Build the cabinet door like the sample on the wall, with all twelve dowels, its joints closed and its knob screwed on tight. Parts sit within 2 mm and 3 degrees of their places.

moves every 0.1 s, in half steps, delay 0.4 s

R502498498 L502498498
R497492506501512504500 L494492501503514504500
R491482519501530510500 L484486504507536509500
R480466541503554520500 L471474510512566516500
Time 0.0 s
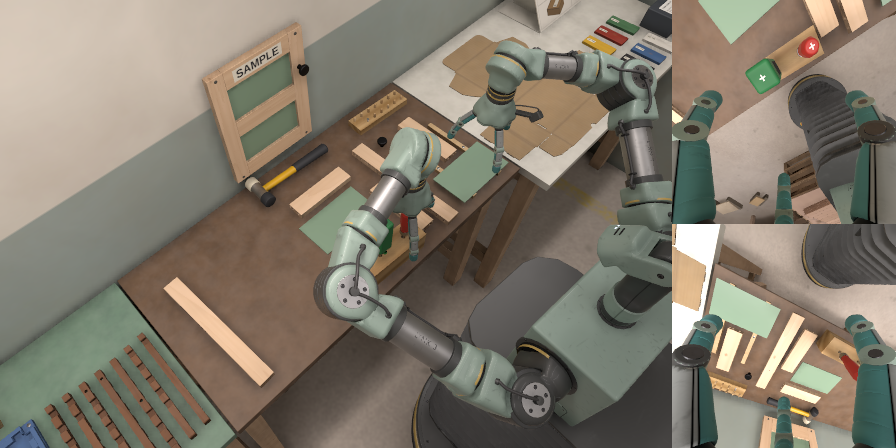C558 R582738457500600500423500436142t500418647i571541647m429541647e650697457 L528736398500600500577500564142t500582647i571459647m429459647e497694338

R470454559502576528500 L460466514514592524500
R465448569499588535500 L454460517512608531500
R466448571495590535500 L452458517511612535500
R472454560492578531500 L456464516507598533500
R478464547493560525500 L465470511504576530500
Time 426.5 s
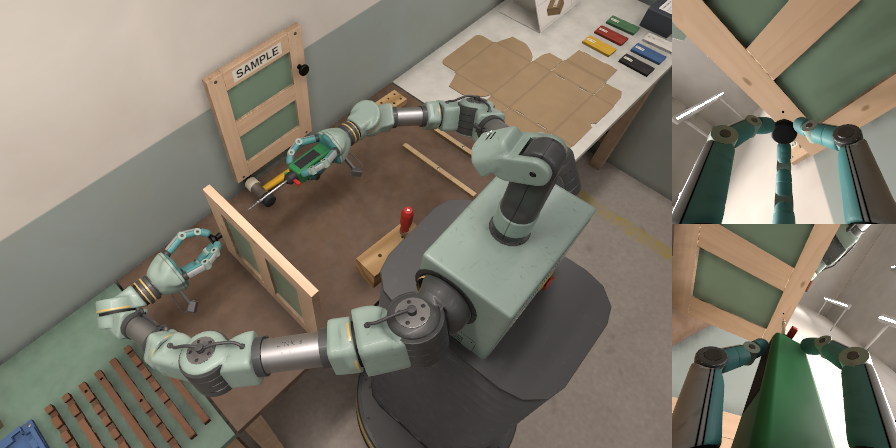C558 R470742441428501431495400504043t500472646i526515645m474515646e583746484 L421744393573500568487598514025t500521646i518490646m482489646e437723318

R491500477 L530494526500502500500
R485500468 L539492535500504500500
R486500470 L539494535500504502500
R486498476 L532494528500504502500
R489498481 L525494519
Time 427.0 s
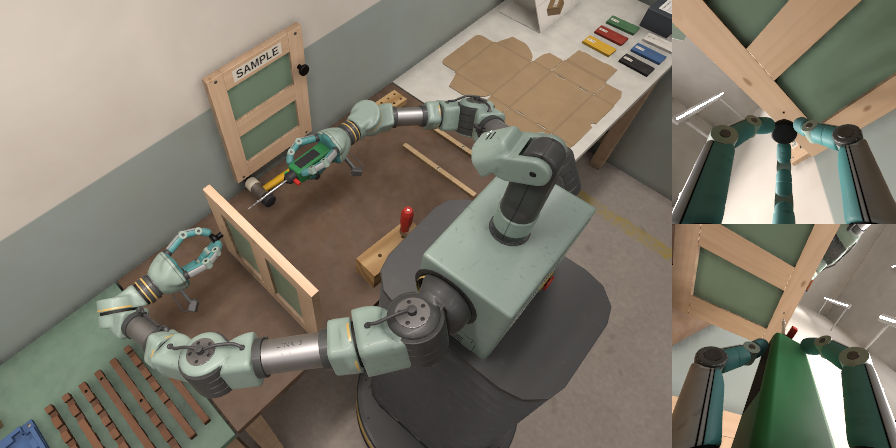C558 R469742440427501431495400504043t500472646i526515645m474515646e582746484 L423743394573500568487598514025t500521646i518490646m482489646e437723317

R492496485
R492496489 L511496505
R495496491
R495496491
hold
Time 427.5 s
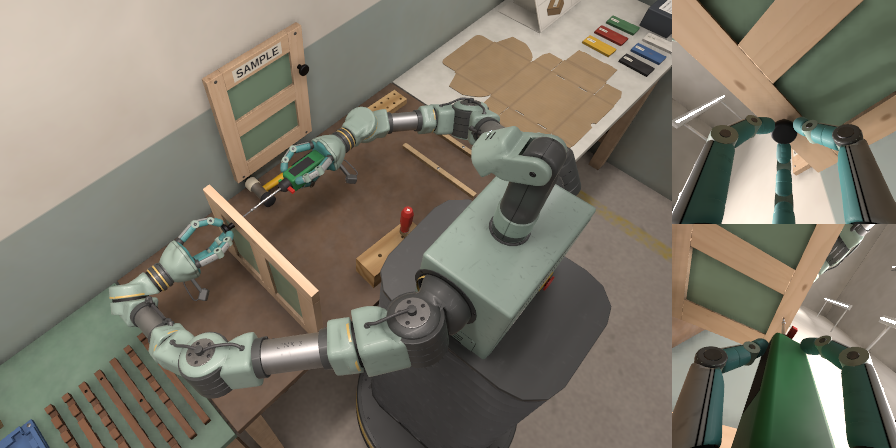C558 R466743436428501431495400504043t500472646i526515645m474515646e579747483 L428743400575500566487598515025t500521646i518490646m482489646e437723317

hold
hold
hold
R499496494
R492496489
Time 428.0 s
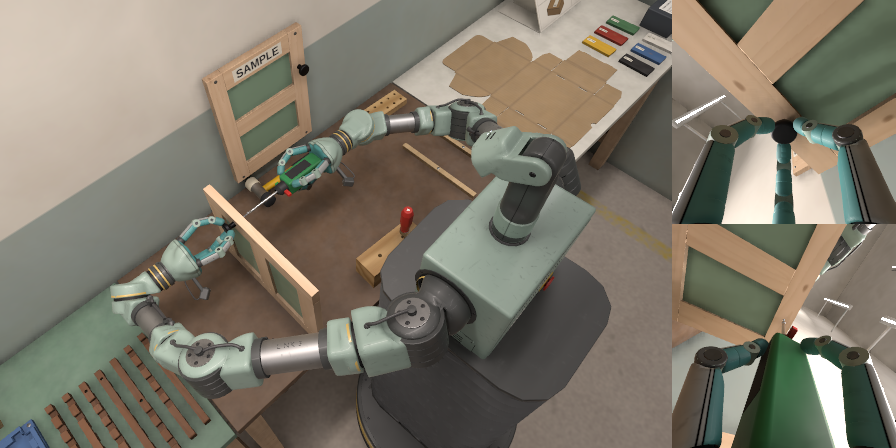C558 R464743434428501431495400504043t500472646i526515645m474515646e577747483 L428743400575500566487598515025t500521646i518490646m482489646e437723317

R490496485
R490496485
R492496487i470491485 L506496501
R495496491500502500500 L509496505
R495496493 L511496507
R495496493 L513494508t499485493i484510491m517512490
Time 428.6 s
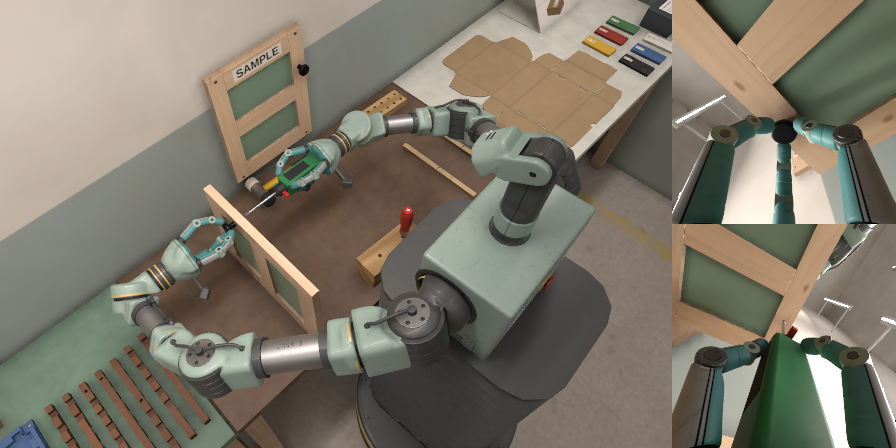C558 R462743432427501431495400504043t500472646i526515645m474515646e575747482 L428743400575500566487598515025t500521646i518490646m482489646e437723317

Lt499483492i482511490m519513489
Rm532487484 Lt499481491i479512488m522515487
R497496490 Lt499480490i479513487m522515486
Lt499480490
R499496492500500500500 L513496506t499480490
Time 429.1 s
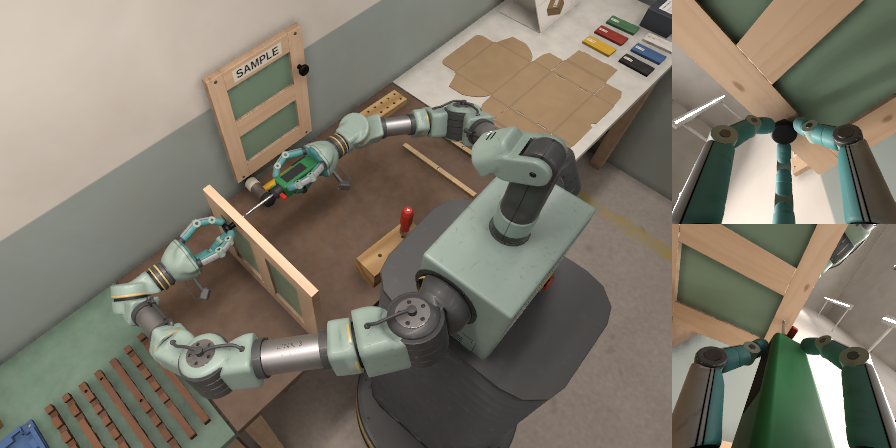C558 R462743432427501432495400504042t500472646i526515645m474515646e575747482 L428743400574501567486598514025t500521646i517490645m482490645e437723317

Lt499480490i479513487m523515486
Rm531488485 Lt499479490i478513487
hold
hold
Lt499479489
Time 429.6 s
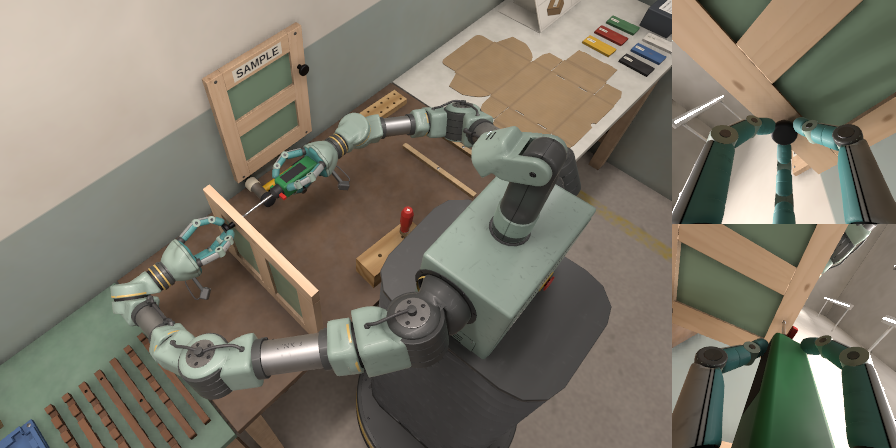C558 R461743432427501431495400504042t500472646i526515645m474515646e574747482 L428743400574501567486598514025t500521646i517490645m482490645e437723317

hold
Lt499480489i479514487
Lt499480490
R499496492 Lt499479490
Lt499478489i477514486m525516484
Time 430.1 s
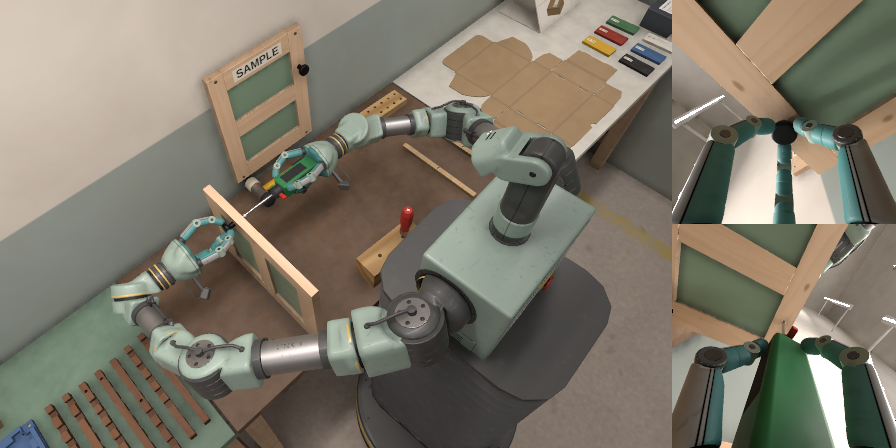C558 R461743432427501431495400504042t500472646i526515645m474515646e574747482 L428743400574501567486598514025t500521646i517490645m482490645e437723317

R499498490 L513496506t499478489
L515496506t499478489
Lt499478489m524515485
R497496490
R497496490
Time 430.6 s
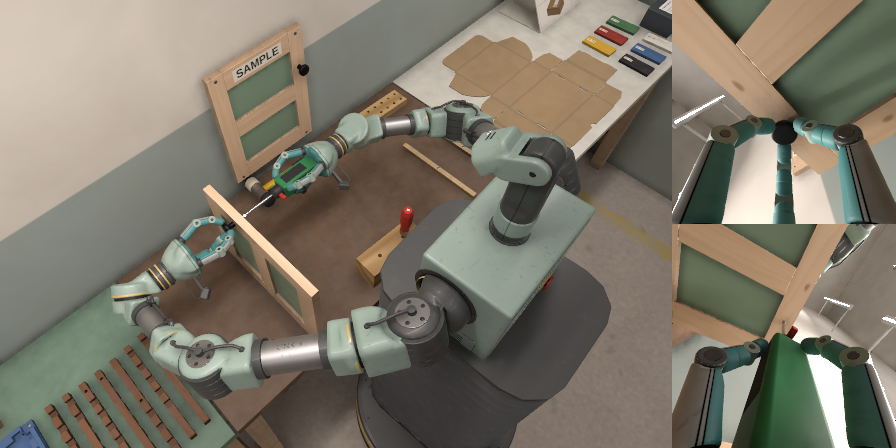C558 R461743432427501431495400504042t500472646i526515645m474515646e574747482 L428743400574501567486598514024t500521646i517490645m482490645e437723317

hold
hold
hold
R497496490
hold
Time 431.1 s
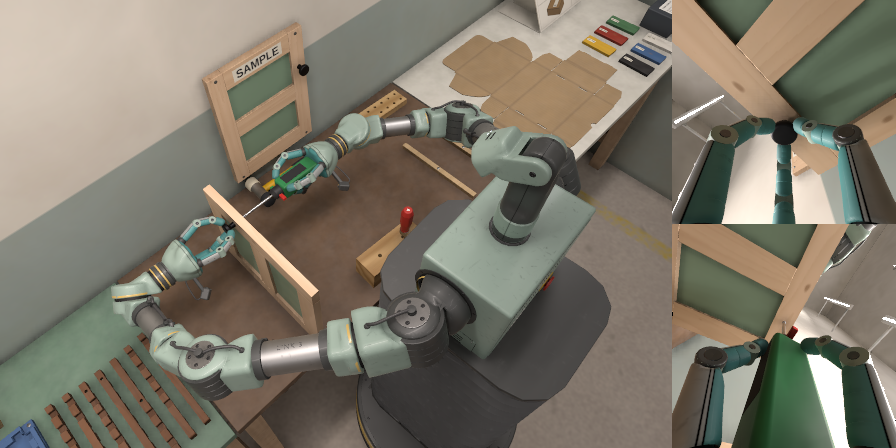C558 R461743431427501431495400504042t500472646i526515645m474515646e574747481 L428743400574501567486598514024t500520646i517490645m482490645e437723316

hold
hold
R497496490
hold
hold
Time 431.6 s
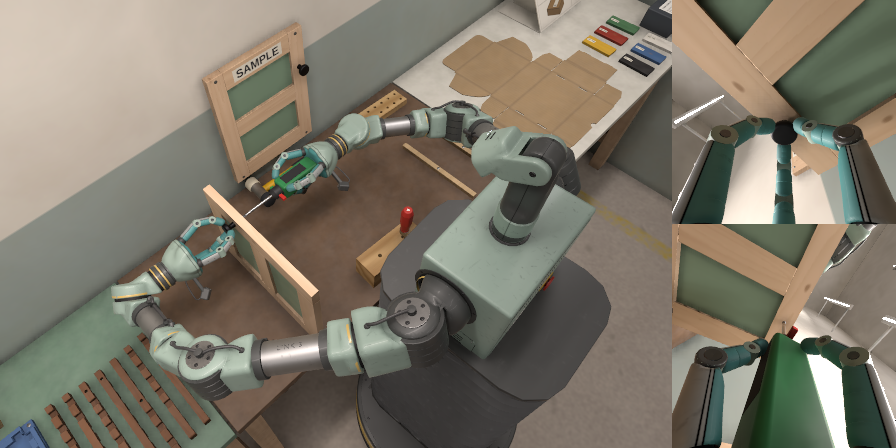C558 R461743431427501431495400504042t500472646i526515645m474515646e574747481 L428743400574501567486598514024t500520646i517490645m482490645e437723316

Lt499478489i478514487
R497496490 Lt499478489
Ri469492484m531487484 Lt499478489
Lt499478489
Lt499478489
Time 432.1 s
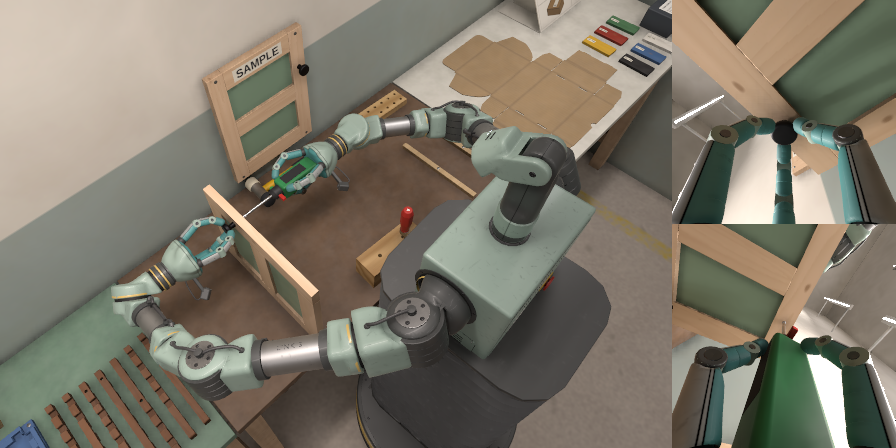C558 R461743431427501431495400504042t500472646i526515645m474515646e574747481 L428743400574501567486598514024t500520646i517490645m482490645e437723316

Lt499478489
Lt499478489
Lt499478489
Lt499478489
Lt499478489
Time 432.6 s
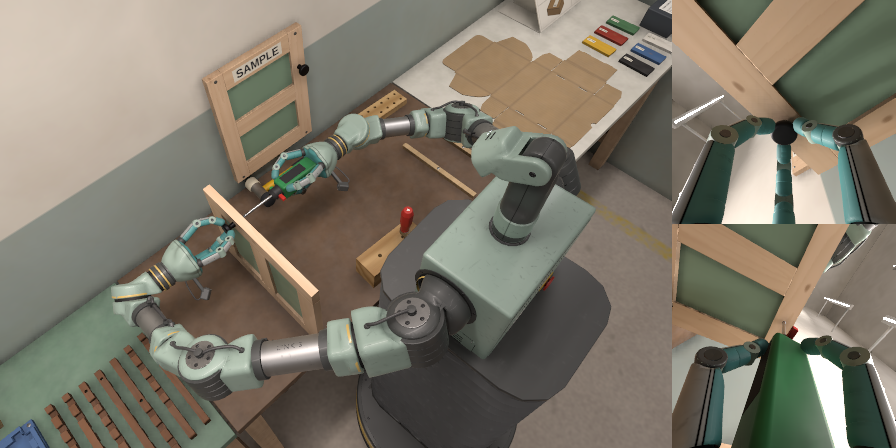C558 R461743431427501431495400504042t500472646i526515645m474515646e574747481 L428743400574501567486598514024t500520646i517490645m482490645e437723316

Lt499479489
Lt499479489
R499496490 Lt499478489
Lt499478489m525516484
Lt499478489i478515486
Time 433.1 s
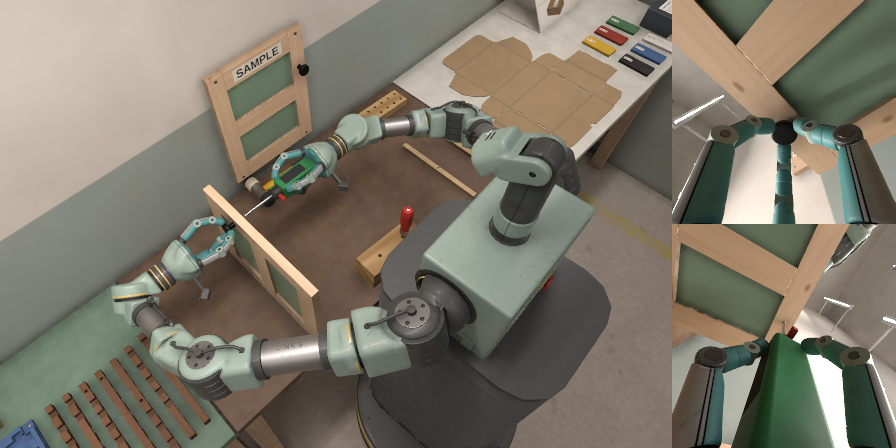C558 R461743431427501431495400504042t500472646i526515645m474515646e574747481 L428743400574501567486598514024t500521646i517490645m482490645e437723316

L513496508t499478488
R497496490 L515496508t499478488
L516496510t499478489i478514486
R494496489 L518496510t499478489i477514486
R494496487 Lt499478488
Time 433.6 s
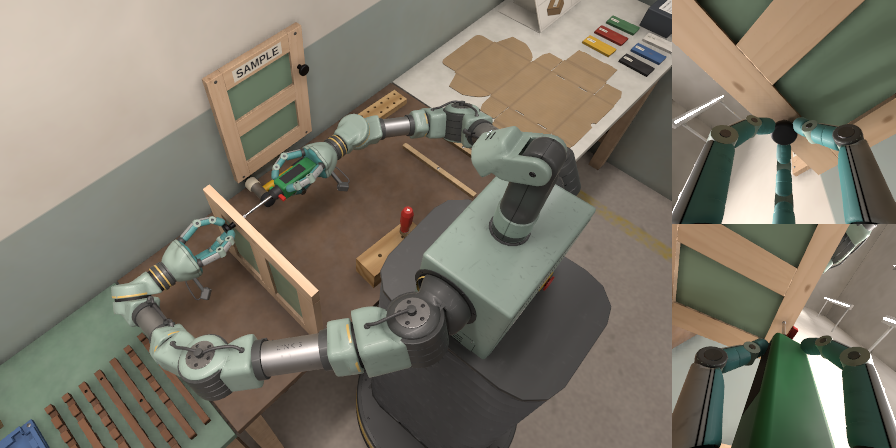C558 R461743431427501431495400504042t500472646i526515645m474515646e574747481 L428743400574501567486598514024t500520646i517490645m482490645e437723316

L518496510t499478488
Lt499478488
Lt499478488i477515485
Lt499478488
Ri469492486m531487485 Lt499478488
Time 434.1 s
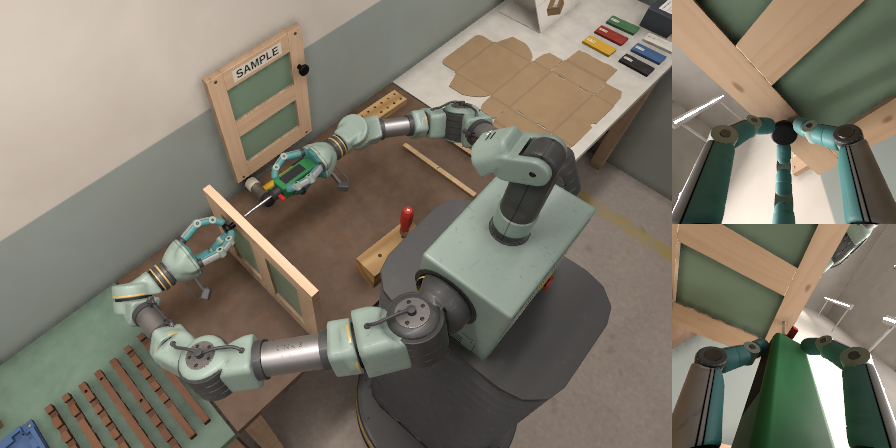C558 R461743431427501432495400504042t500472646i526515645m474515646e574747481 L429743400574501567486598514024t500520645i517490645m482489645e437723316

Lt499478488
R494494487 Lt499478489
Lt499478489
Lt499478489
Lt499478488
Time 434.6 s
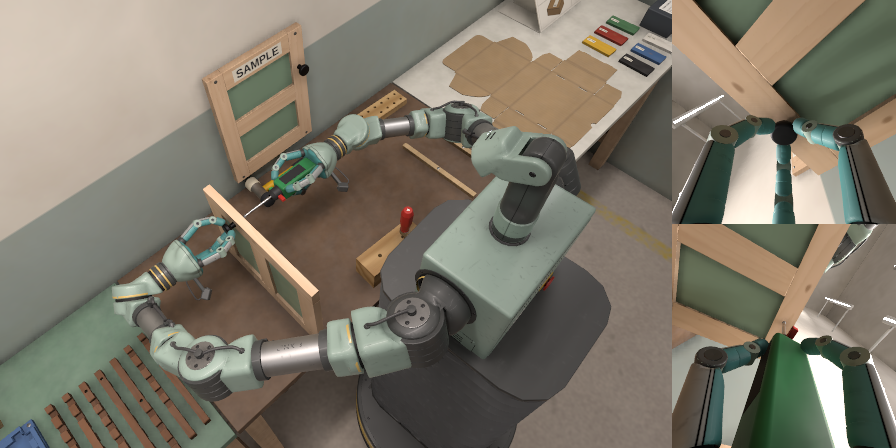C558 R461743431427501432495400504042t500472646i526515645m474515646e574747481 L429744400574501567486598514024t500520645i517490645m482489645e437723316

Lt499478488
Lt499478488
Rm531487484 Lt499478488
Rm532486483 Lt499478489
R494496487 Lt499478489i478515486
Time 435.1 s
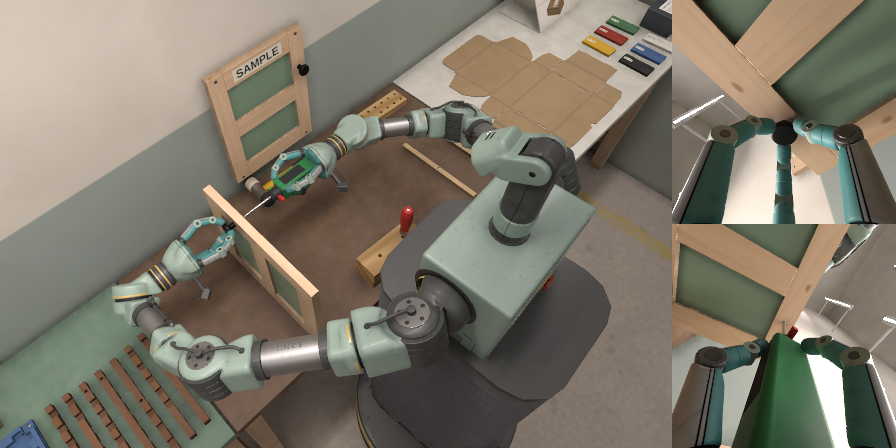C558 R461743431427501431495400504042t500472646i526515645m474515646e574747481 L429744400574501567486598514024t500520645i517490645m482489645e437723316

Lt499478489
Ri468494485m530485484 Lt499478489
Rt500519491i473486487m526482485 Lt499478488
Lt499478488
Lt499478488
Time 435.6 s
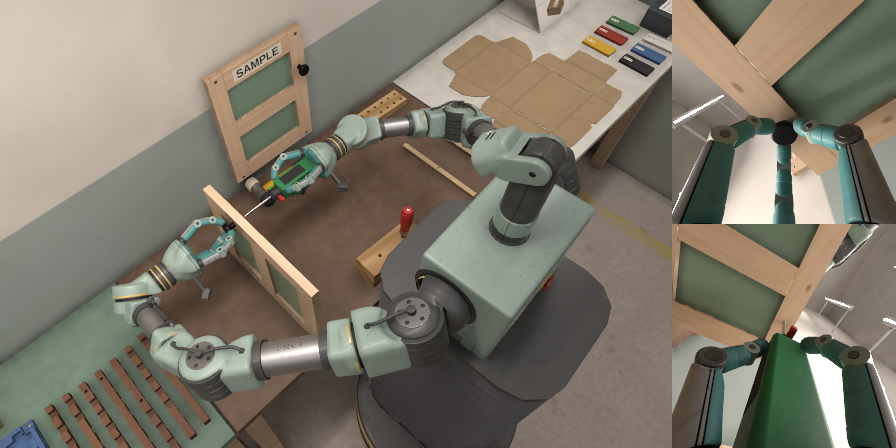C558 R460743431427501432496400503042t500472645i527514645m475517646e573747481 L429744400574501567486598514024t500520645i517490645m482490645e437723316

R496496484 Lt499478489
Lt499478489
Lt499478489
Li475515484m526515483
hold
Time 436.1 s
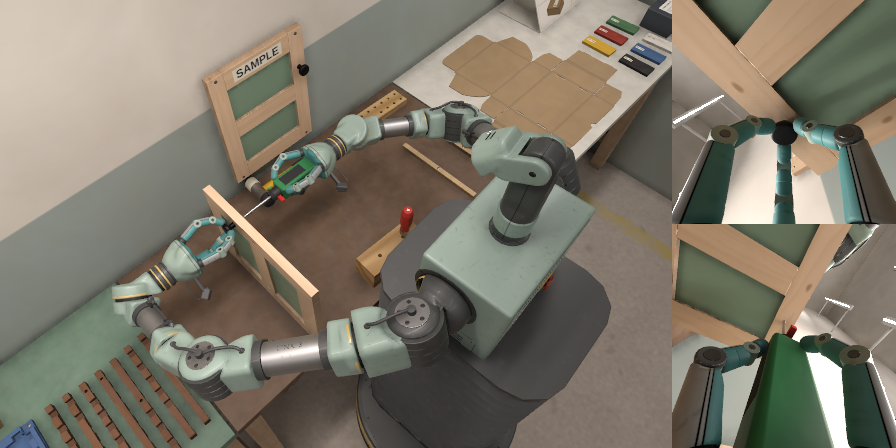C558 R460743431427500432496400503042t500472645i528512645m476516645e573747481 L429744400574501567486598514024t500520645i517490645m482490645e437723316

hold
R494496485
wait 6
R496496484
L520494511
hold
hold
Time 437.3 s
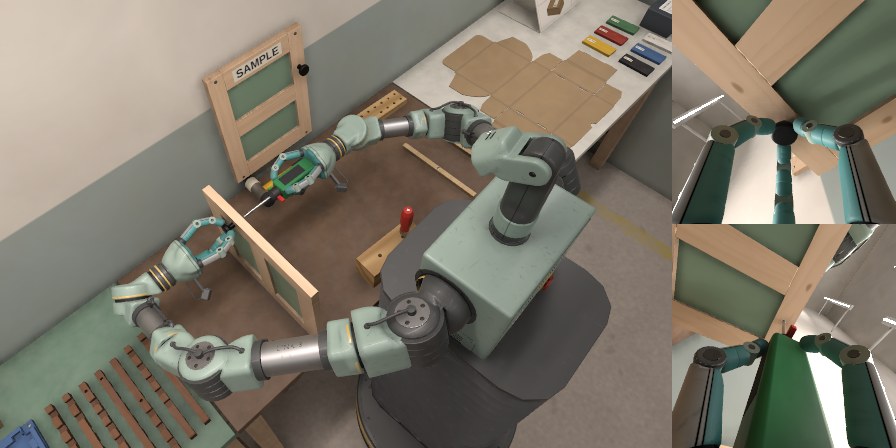C558 R460743431427500432496400503042t500472645i528512645m476516645e573747481 L428744400574501567486598514024t500520645i517490645m482489645e437723316

hold
hold
hold
hold
R496496482
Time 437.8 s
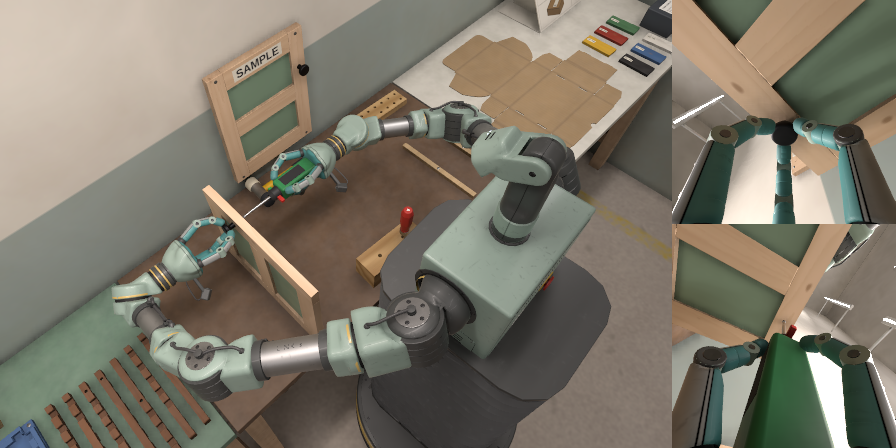C558 R460743431427500432496400503042t500472645i528512645m476516645e573747481 L428744400574501567486598514024t500520645i516490645m482489645e437723316

hold
hold
hold
hold
hold
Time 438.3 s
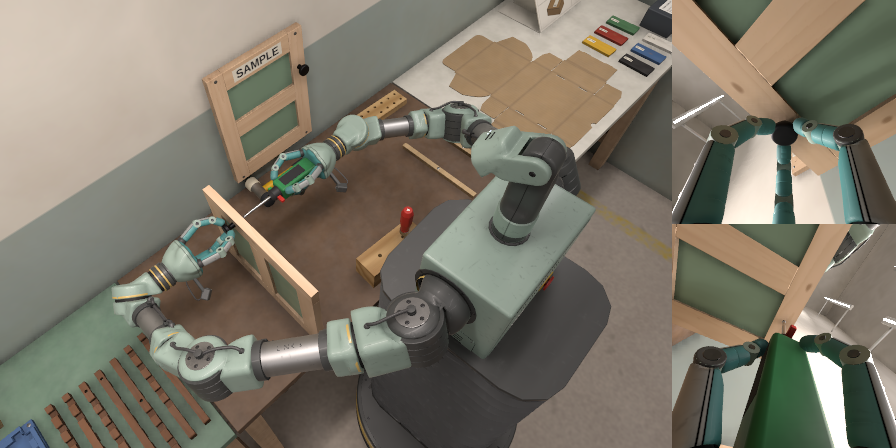C558 R460743431427500432496400503042t500472645i528512645m476516645e573747481 L428744400574501567486598514024t500520645i516490645m482489645e437723316

hold
hold
R498496488 L515494508
R501494490 L511492507
R503494494 L506492503
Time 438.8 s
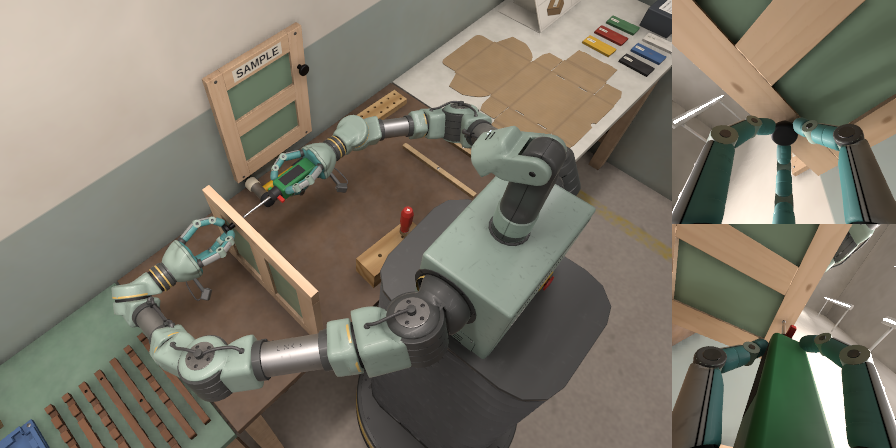C558 R460743430427501432496400503042t500472645i528512645m476516645e573747481 L428744400574501567486598514024t500520645i516490645m482490645e437723316

R506494497 L504492501
R506496501 L504494501
R511496505
R520496513
R534496526i474487487m527485486
